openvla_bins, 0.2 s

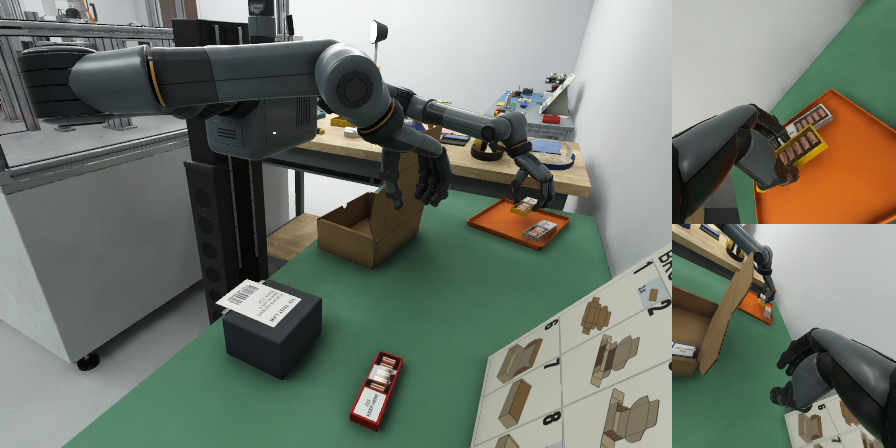R 121 -44 594, 10 87 49, 90 -28 33, 28, tips 17 24 124, 26 69 125, 6 69 125, -15 69 121. L 538 -60 1037, -4 89 45, -70 -34 63, 35, tips 17 -21 124, 26 -73 125, 6 -72 124, -15 -72 121. Base. Camera 1275, 3 -90 -44

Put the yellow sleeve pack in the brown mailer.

128 128 128 128 128 128 76 128 128 128 128 128 128 128 128 128 128 128 128 128 121 125 128 128 128 55 128 128 128 128 128 128 128 128 128 128 128 128 128 128 128
